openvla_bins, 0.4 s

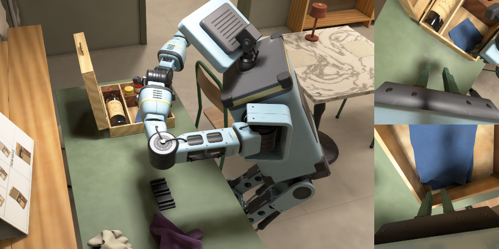R -95 -50 1886, 4 78 62, -16 -61 78, 22. L -162 -41 1657, -23 58 78, 79 -35 50, 31. Base. Camera 1192, 3 -78 -62

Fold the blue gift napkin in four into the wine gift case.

128 141 138 128 129 128 51 128 128 128 128 128 128 72 128 128 128
